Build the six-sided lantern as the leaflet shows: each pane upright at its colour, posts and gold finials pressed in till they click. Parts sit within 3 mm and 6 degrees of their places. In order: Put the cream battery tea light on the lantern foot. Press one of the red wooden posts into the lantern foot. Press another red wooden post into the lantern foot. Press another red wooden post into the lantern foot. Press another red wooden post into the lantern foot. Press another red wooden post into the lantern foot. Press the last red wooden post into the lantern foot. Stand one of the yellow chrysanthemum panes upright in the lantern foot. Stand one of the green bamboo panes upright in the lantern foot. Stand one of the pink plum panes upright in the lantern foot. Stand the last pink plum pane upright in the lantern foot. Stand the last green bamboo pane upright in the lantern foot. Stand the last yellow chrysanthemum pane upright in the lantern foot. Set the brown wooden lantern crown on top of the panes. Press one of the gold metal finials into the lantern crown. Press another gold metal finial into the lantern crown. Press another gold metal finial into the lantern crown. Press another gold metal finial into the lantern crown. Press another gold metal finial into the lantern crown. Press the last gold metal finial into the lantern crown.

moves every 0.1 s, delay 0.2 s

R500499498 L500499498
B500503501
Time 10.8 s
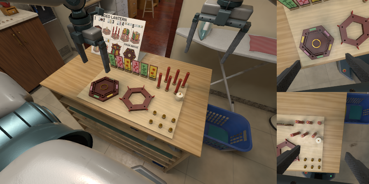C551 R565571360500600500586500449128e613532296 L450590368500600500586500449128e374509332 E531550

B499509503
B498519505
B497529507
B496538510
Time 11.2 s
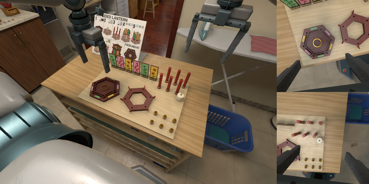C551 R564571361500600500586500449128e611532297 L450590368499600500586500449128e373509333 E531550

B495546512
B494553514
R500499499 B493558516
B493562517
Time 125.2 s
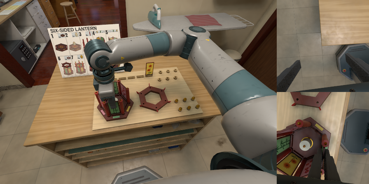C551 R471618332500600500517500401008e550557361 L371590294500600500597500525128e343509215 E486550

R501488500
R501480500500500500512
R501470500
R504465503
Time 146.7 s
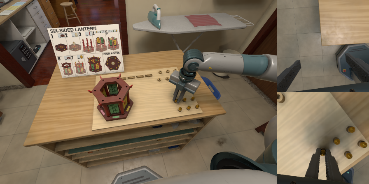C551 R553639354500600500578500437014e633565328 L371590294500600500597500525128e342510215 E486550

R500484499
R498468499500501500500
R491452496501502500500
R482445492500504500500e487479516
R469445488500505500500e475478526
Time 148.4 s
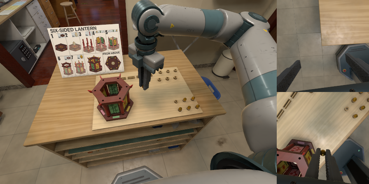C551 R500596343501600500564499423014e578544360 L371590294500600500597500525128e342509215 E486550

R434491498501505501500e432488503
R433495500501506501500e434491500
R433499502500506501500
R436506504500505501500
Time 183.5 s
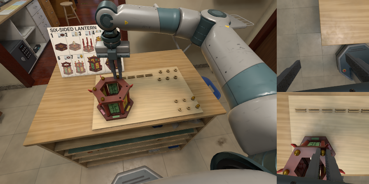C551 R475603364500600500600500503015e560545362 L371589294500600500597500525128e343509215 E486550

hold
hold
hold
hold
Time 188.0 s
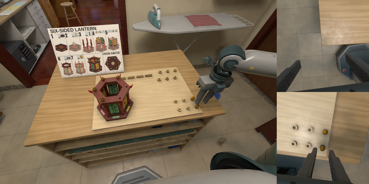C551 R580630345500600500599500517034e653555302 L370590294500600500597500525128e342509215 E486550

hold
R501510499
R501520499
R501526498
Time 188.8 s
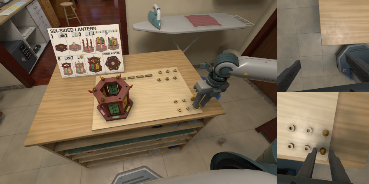C551 R580638345500600500599500517034e652557303 L370590294500600500597500525128e342509215 E486550

R500500499500500501466
hold
R500499499
R500499499
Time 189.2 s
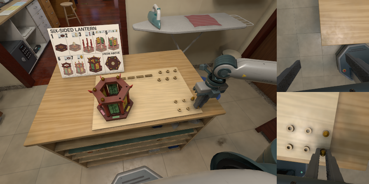C551 R580639345500600500599500517015e652557303 L370590294500600500597500525128e342509215 E486550

R500497499
R500484499
R498470499501499500500
R487457501
R474453502500498499500e488491526
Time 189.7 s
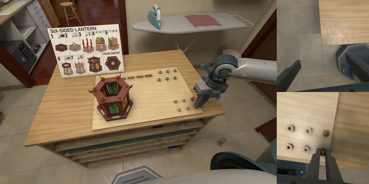C551 R580637345499600500599501517014e653556302 L370590294500600500597500525128e342509215 E486550

R458454504e477493543
R448459504499497499500
R440464503499497500500
R437468501500497500500
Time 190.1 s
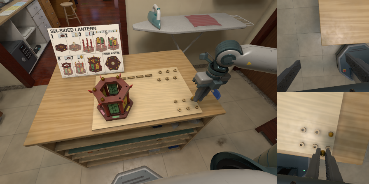C551 R572623346500600501598500518014e649554309 L370590294500600500597500525128e342509216 E486550

R435471499500497501500
R434474496e444490556
R433476495500498501500e439486552
R433478493500498500500
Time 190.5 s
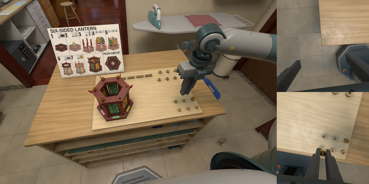C551 R549611347500600500598500522014e629552334 L370590294500600500597500525128e342509215 E486550

R432480491500497500500
R432481490500497501500
R432483488500497501500
R432485486500497501500e427486529
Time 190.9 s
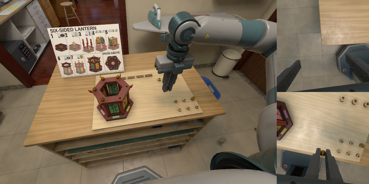C551 R526603345501600500597499525014e606547350 L371590294500600500597500525128e342509215 E486550

R433487484
R433489482500498501500
R436493480500498501500
R440497480500497501500
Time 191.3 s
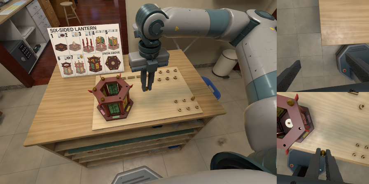C551 R503598340501600500596499527014e581542359 L371589294500600500597500525128e342509215 E486550

R453504483
R467509487
R483509492500499501500
hold
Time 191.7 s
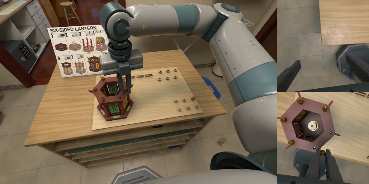C551 R483598334501600500595499530014e561541361 L371589294500600500597500525128e343509215 E486550

R499501498
hold
hold
hold
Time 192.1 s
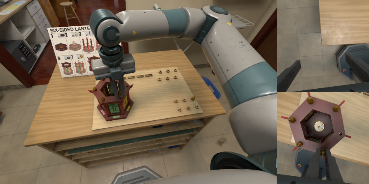C551 R480600333500600500595500531014e559542362 L371589294500600500597500525128e343509215 E486550

hold
hold
R503499499
hold
hold
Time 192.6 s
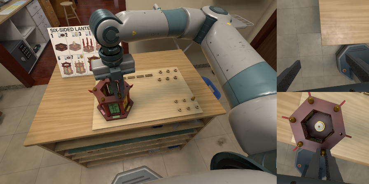C551 R480600333500600500595500531014e559542362 L371589294500600500597500525128e343509215 E486550

hold
hold
R501501500
R501504501
R501507501
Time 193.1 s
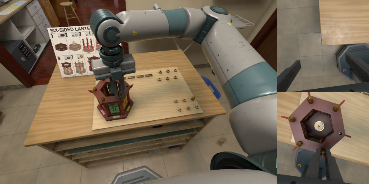C551 R480600333500600500595500531014e559542362 L371589294500600500597500525128e343509215 E486550

R501509500
R501510500
R501509499
R502506499
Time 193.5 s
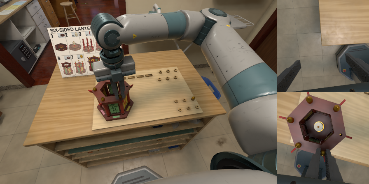C551 R480603333500600500595500531014e560545362 L371589294500600500597500525128e343509215 E486550

hold
R502500499
R502496499
hold
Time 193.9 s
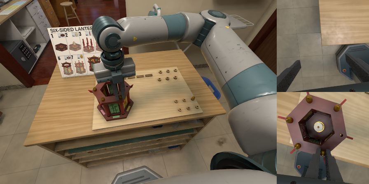C551 R480604333500600500595500531014e560545362 L371589294500600500597500525128e343509215 E486550

hold
hold
hold
hold
R502499499
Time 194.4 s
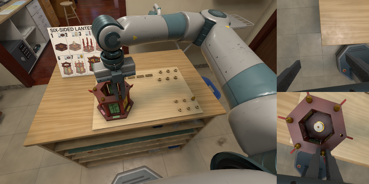C551 R480603333500600500595500531014e560545362 L371589294500600500597500525128e343509215 E486550

R502500499500500500520
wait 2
R501500499
R501497499e501494500
R503484500501502500500e501486499
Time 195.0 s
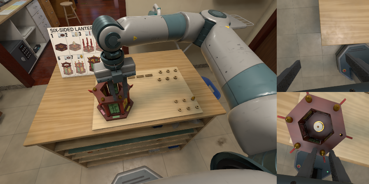C551 R481603333500600500595500531034e560545362 L371589294500600500597500525128e343509215 E486550

R507469501501504500500
R520463504500506500500
R534467507500508501500
R551480512500509500500
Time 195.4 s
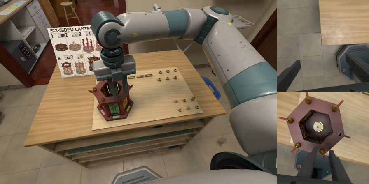C551 R482598333500600501596500528034e562539361 L371590294500600500597500525128e343509215 E486550

R562492515500511500500
R567504516500511500500e573508486
R568512516500512500500e573511481
R567517516500512500500
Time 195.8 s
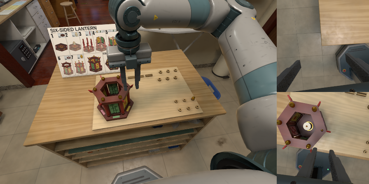C551 R498591338500600501598500517034e583538358 L371589294500600500597500525128e343509215 E486550

R566521516500512499500
R566524516500512499500
R565525516500511499500
R565527516500511500500
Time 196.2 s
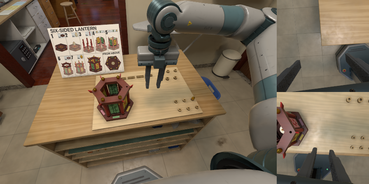C551 R520598344499600501600501503034e607544349 L371590294500600500597500525128e342510215 E486550

R564528515500511500500e558516458
R563530515500512499500e554513456
R562531515500512499500
R561532515500512499500
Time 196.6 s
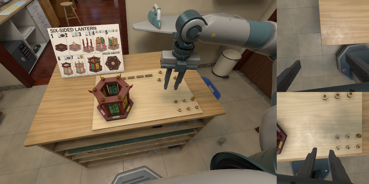C551 R539606349499600500600501492034e623550339 L371590294500600500597500525128e342510215 E486550

R561533515500512500500
R558533514501511500500
R554533513501511500500
R544529510501509499500
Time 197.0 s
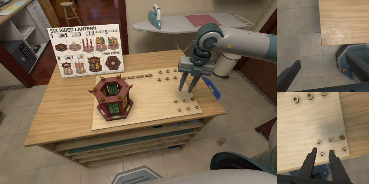C551 R562618355499600499597500476034e642554320 L370590294500600500597500525128e342509215 E486550

R532524507501507499500
R518515504
hold
hold
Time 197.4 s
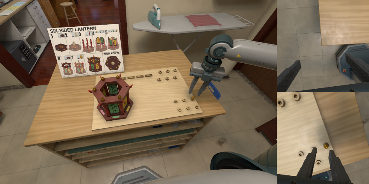C551 R576628358500600500594500467034e648556311 L370590294500600500597500525128e342509215 E486550

hold
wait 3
R499499499
hold
hold
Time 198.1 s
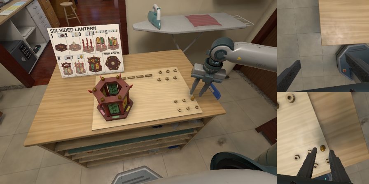C551 R578629359500600500594500466034e648556311 L370590294500600500597500525128e342509215 E486550

hold
R500509499
R500519499
R500526499
R501525499
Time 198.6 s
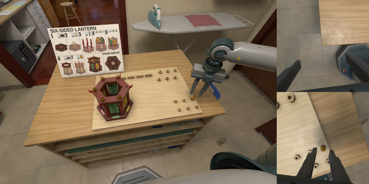C551 R577630359500600501594500466034e648556311 L370590294500600500597500525128e342509215 E486550

R501516499
hold
hold
R500499499500501500466
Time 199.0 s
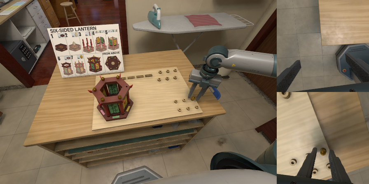C551 R577638359500600500594500466034e647559312 L370590294500600500597500525128e342509215 E486550

hold
hold
hold
R500497500
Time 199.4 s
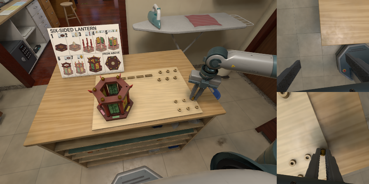C551 R577639359500600500594500465015e647559312 L370590294500600500597500525128e342509215 E486550

R500487500
R498474499e500491501
R489464498500503500500e497489507
R478460497500506500500e491488516
R463460495500509500500e481494528
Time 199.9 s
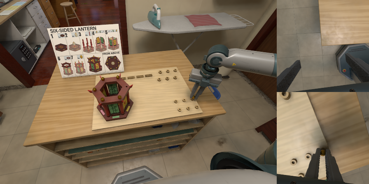C551 R577634359500600500594500465014e647557312 L370590294500600500597500525128e342509215 E486550

R452461495500511500500e474492537
R445463494499512500500e466492544
R442465494499512500500
R440467493500512500500
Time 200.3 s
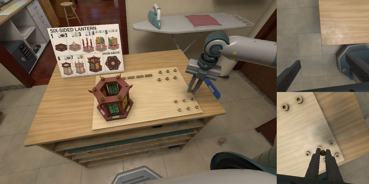C551 R565620357500600501589500455014e640554323 L370590294500600500597500525128e342509215 E486550

R440469493500512501500
R439471493500513501500
R438472493500513501500
R437474493500512500500
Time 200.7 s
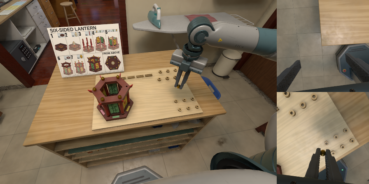C551 R544609355500600500582500443014e624550338 L371589294500600500597500525128e342509215 E486550

R437475493500512500500e440482536
R436477493500512501500
R436479493500513501500
R435483492500512501500
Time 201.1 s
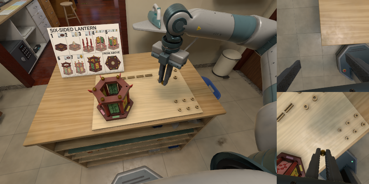C551 R526601354501600500574500433014e609546348 L371589294500600500597500525128e342509215 E486550

R435486493500512501500
R438493493500511501500
R444501494500511501500
R459511495501509501500
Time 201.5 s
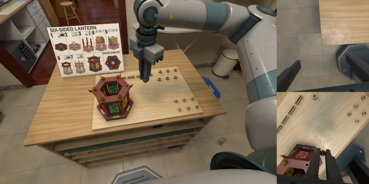C551 R501594351500600500562500421014e581540359 L371589294500600500597500525128e343509215 E486550

R475516497501507501500
R489514498
hold
hold
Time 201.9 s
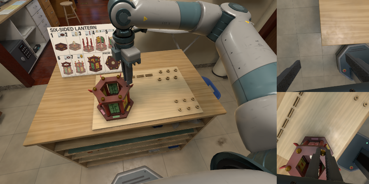C551 R487598350500600500553500415014e570542361 L371589294500600500597500525128e343509215 E486550

hold
hold
hold
hold
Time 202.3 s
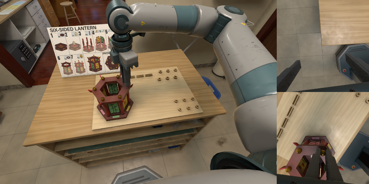C551 R486599350500600500553500415014e570542361 L371589294500600500597500525128e343509215 E486550

R502499499
hold
R502499499
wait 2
R502502500
R502504500
R502507500
R502509499
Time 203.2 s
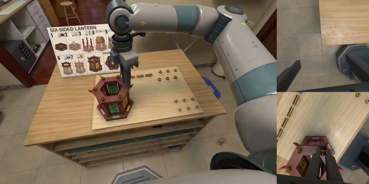C551 R487600350500600500553500415014e570542361 L371589294500600500597500525128e343509215 E486550

R501510499
R501510499
hold
hold
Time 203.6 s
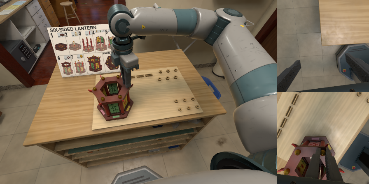C551 R487603350500600500553500415015e571544361 L371589294500600500597500525128e343509215 E486550

R502501499e500497500
R502497499
hold
R502496499
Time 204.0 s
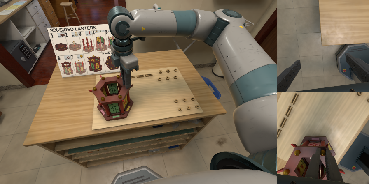C551 R486603350500600500553501415014e571545361 L371589294500600500597500525128e343509215 E486550

hold
hold
hold
hold
